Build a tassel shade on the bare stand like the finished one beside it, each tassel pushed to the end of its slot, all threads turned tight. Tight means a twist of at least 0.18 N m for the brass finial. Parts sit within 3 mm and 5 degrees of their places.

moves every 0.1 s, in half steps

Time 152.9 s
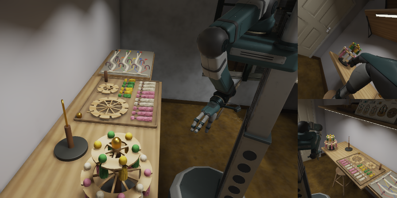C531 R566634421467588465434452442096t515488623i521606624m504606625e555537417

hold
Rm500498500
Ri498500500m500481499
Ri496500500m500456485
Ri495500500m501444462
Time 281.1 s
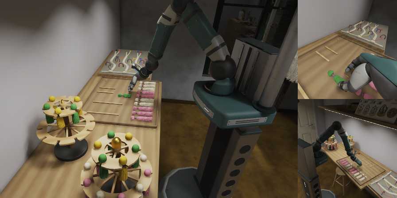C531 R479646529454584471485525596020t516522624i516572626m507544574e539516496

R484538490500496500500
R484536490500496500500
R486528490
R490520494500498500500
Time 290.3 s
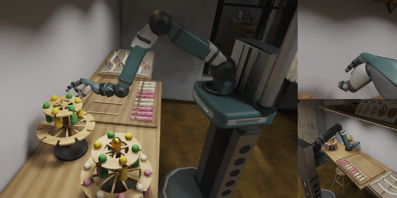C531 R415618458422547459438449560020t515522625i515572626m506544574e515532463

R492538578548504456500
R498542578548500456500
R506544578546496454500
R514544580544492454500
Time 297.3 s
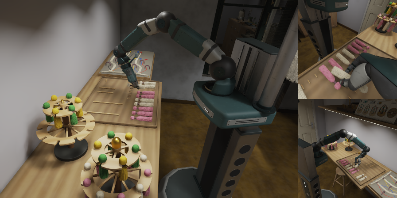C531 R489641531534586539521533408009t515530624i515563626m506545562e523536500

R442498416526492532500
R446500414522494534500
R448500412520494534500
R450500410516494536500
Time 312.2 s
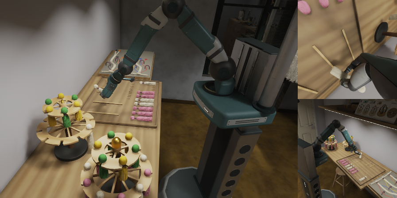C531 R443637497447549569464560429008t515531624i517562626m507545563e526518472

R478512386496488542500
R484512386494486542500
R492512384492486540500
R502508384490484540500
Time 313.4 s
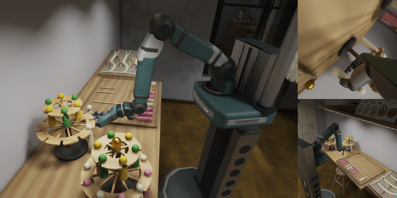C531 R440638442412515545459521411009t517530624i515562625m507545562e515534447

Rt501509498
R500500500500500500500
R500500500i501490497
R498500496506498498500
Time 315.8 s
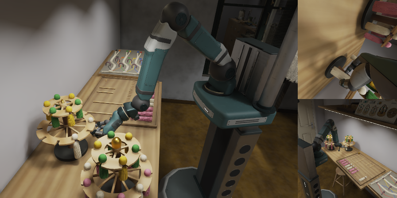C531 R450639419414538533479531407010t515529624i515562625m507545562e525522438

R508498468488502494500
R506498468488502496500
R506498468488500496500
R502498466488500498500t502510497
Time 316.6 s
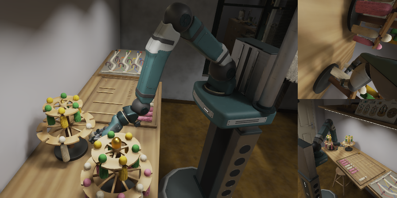C531 R451638407416546527479518404010t515529624i515562625m507545562e527523433

hold
hold
R500500500500500500500t500509498i501492498
Rt500504499i500497499
Rt500499500i500501500
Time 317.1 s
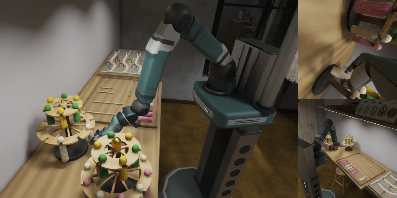C531 R451639407416546527479518404010t515529624i515562625m507545562e527523433

Rt500497500i500503500
Rt500495500i500504500
Rt500493500i500508500m500499504
Rt500496500i500506500m500499506
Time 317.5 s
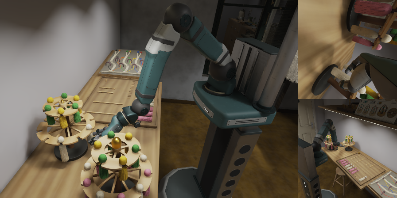C531 R451639407416546527479518404017t515524624i515567625m507545563e527523433

hold
Rm499500506
Rm499500506
hold
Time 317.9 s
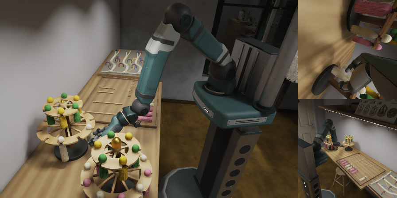C531 R451639407416546527479518404021t515522624i515571625m506544571e527523433

Rm500499503
Rm500500502
hold
R510500496500498500500
R522498494
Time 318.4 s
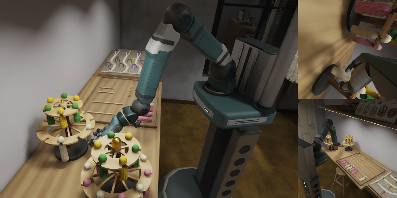C531 R452639406416546527479518404021t515522624i515572625m506544574e527523432

R540494506502496498500
R554490526508498494500
R548484560514502488500
R530478592518508484500
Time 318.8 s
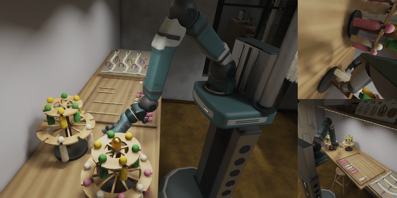C531 R461637411417549528481523405021t515522624i515572625m506544574e532517435

R518476610520512482500
R514478614520514480500
R508488616520514476500
R498498620520516474500
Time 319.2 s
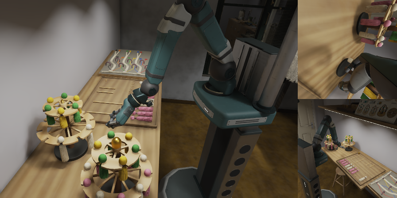C531 R465633434427554542478539411021t515522624i515572625m506544574e538508446

R490508622518516472500
R488514622518514472500
R490518622516512470500
R490520622514512468500
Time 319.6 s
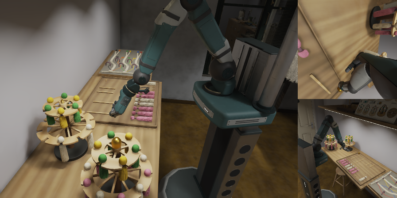C531 R464636458443561555479554418021t515522624i515572625m506544574e537507456

R492520622510514468500
R496520624508512468500
R502522624506512468500
R504520622504510468500
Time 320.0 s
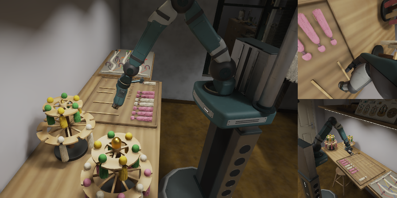C531 R464640482463569563486563423021t515522624i515572625m506544574e532511466

R510520622500510470500
R514518622498510470500
R520516620496510470500
R526514620494510470500
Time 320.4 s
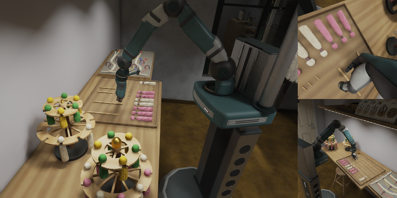C531 R468644506483575564495564423021t515522624i515572625m506544574e528518478

R532510616492508470500
R536508614488508472500
R542506612488508474500
R546504608486510474500
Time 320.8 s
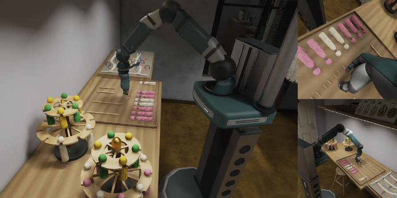C531 R476646530503581558504558419021t515522624i515572625m506544574e526526493

R552500604484510476500
R554498602482508478500
R560494598480508478500
R562492594478510480500
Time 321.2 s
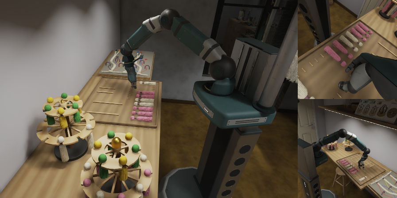C531 R488646552520586546507546411021t515522624i515572625m506544574e529537508

R566490592476510482500
R566490588476508484500
R558490572478508488500
R544492550484506490500
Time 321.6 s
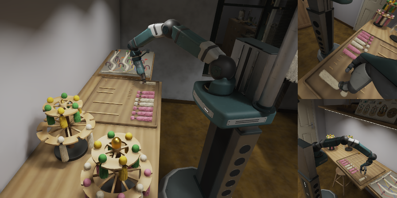C531 R503644570532590530506530405021t515522624i515572625m506544574e534551521

R524494524492504494500
R506498506498502498500
hold
hold
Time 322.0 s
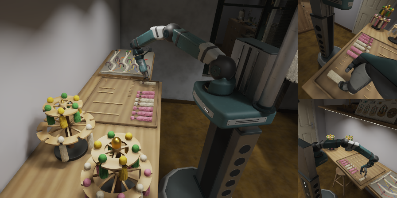C531 R507643573535590526505526403021t515522624i515572625m506544574e535555524

hold
hold
R502512502i500498500
R506524506500502500500t500505500i500494499m500500499
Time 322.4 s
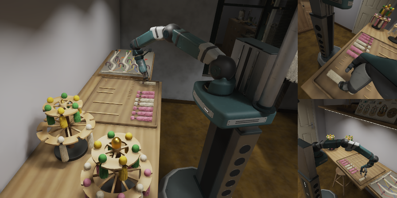C531 R507645573535590526505526403020t515522624i515571625m506544574e535555524

R512536508t500501500i500498500m501500500
R514540508500504500500t500505499i500495499m500500499
R512538506t500499500i500502500m500500501
R508530506500502500500
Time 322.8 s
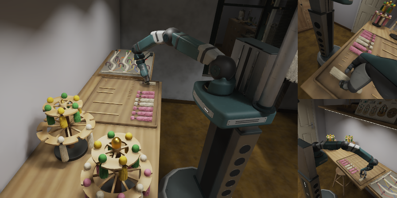C531 R509653575536590525502526403016t515525624i516568625m506544574e536561526

R506520504500502500500t500498501
R504512504
R502506502
hold
Ri499500501
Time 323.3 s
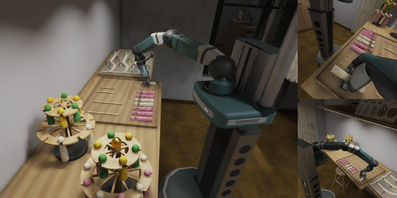C531 R510655575536590524502525403018t515524624i515569625m506544574e536563527

hold
Rt500506500i499497501
Ri500495500
Ri500494500
Rt500505500i500493500
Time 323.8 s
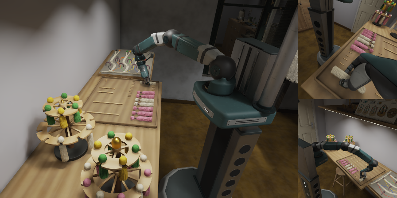C531 R510655575536590524502525403011t515529625i515565626m506544574e536563527

Rt500500499i500498500
Rt501505498i501494498m500500499
Rt501510497i502490496m500500497
Rt501514497i502488496
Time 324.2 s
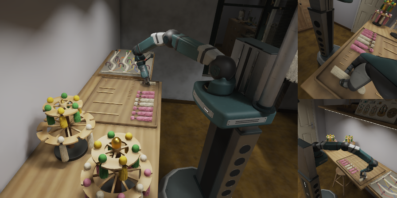C531 R510655575536590524502525403009t516529624i516563625m506544573e536563527

Rt500511497i501490497m500500497
Rt500507499i501495499m500500497
Rt499505499i500496499m500500497
Rt500506499i501495499m500500497
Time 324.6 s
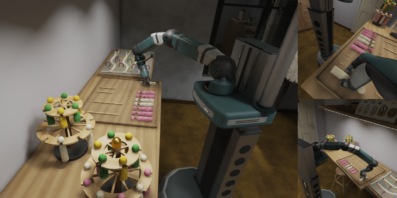C531 R510655575536590524502526403010t516529624i515563625m506544569e536563527

Rt500507498i501493498m500500497
R502498500t500510497i501491497m500500497
R504480496t500511497i501490497m500500497
R508458490t500507498i501494498m500500497
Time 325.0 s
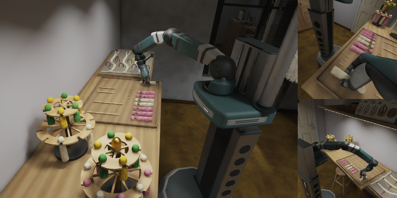C531 R510652575536590524502526403009t515530624i515563625m507544566e536561527

R526446466t500505499i501496499m500501498
R548448438
R562456420i500494499
R566466414t501507498i501493498
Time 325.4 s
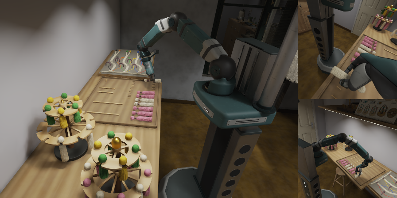C531 R520643562536590525502526403010t515530624i515564625m507545564e540540521

R568470414t501508498i501491498m500500499
R566472416t501510497i501490497
R556476430t501511497i501489497
R542484450t501512497i502488497
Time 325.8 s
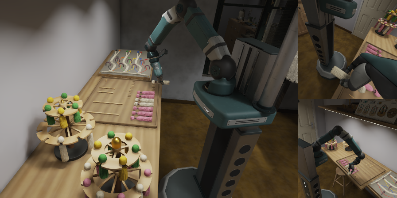C531 R532638546535590525502526404009t515530624i515563625m507545563e547522512

R524492474i502488496
Rt501511497i502489497
Rt501506498i501493498
Rt501505499i501495499
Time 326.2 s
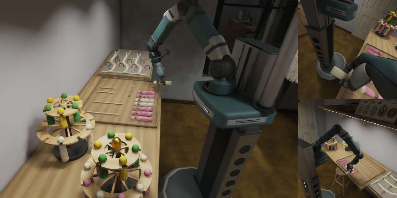C531 R534637544536590525502526403009t515529624i516563625m507545563e549520511

Rm500500501
Rt501506499 B500500504
Rm500500502 B500500511
B500500520
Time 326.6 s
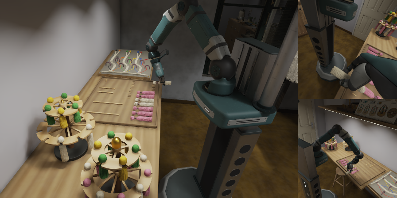C531 R533637543535590525503526403010t515529624i516563626m507545564e548520510

B500500528
R498500498 B500500536
B500500544
B500500551
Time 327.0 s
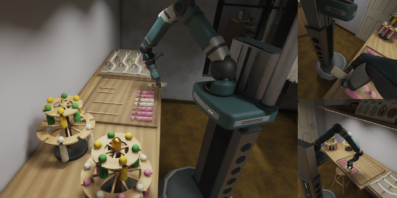C531 R524637535533590529514526404010t515530624i516564626m507545565e544520505

B500500557
B500500563
B500500569
B501500574
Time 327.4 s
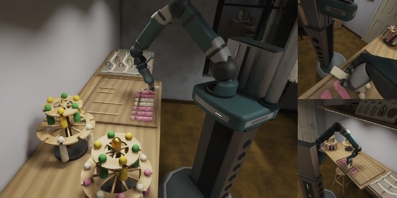C531 R512637519527590534532526409010t515530624i516564626m507545565e537520494

B501500577
R498500498 B501500581
B500500584
B500500587
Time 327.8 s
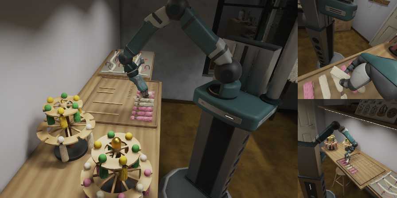C531 R501637496518590540552526419010t515530624i516564626m507545565e532520478

B500500587
B501500588
B501500587
B500500587
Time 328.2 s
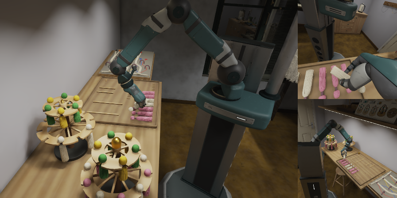C531 R496637470507590543571526434010t515530624i516563626m507545565e530520459

B500500584
B500500581
B501500578
B501500573
